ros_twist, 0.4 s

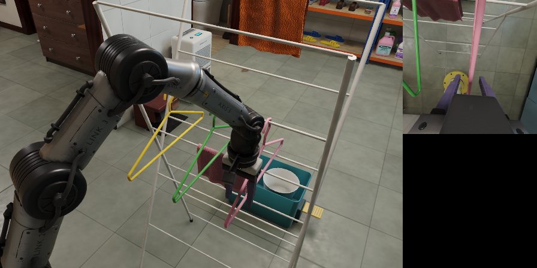R 440 -169 901, 8 0 -100, 0 -100 0, 45. Camera -97 -366 1498, 70 41 -58, 52 -86 3

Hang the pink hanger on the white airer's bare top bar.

twist: {linear: {x: 0.000, y: 0.000, z: -0.009}, angular: {x: 0.00, y: 0.00, z: 0.00}}
gripper: {position: 0.045}
